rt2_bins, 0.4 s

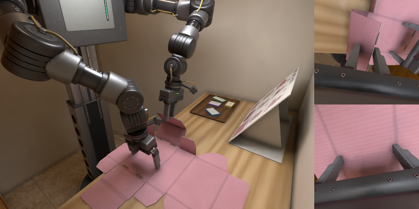R 493 -61 16, -2 17 -99, 99 11 0, 110. L 475 96 120, 3 -23 -97, 11 -97 23, 30. Base. Camera 887 -366 488, -65 62 -45, 70 71 -3

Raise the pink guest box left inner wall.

0 128 128 128 128 128 128 0 125 154 121 158 132 128 230 128 128 128
